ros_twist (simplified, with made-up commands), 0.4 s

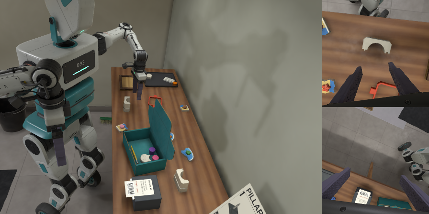R 383 -377 357, 0 0 -100, -77 64 0, 128. L 252 355 104, 0 -1 -100, -77 64 -1, 68. Base. Camera 850 -768 955, -29 76 -59, 89 44 13

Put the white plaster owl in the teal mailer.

right_twist: {linear: {x: 0.000, y: 0.000, z: 0.000}, angular: {x: 0.00, y: 0.00, z: 0.00}}
right_gripper: {position: 0.128}
left_twist: {linear: {x: -0.068, y: 0.231, z: 0.001}, angular: {x: 0.01, y: 0.00, z: 0.02}}
left_gripper: {position: 0.068}
cmd_vel: {linear: {x: 0.000, y: 0.000}, angular: {z: 0.000}}
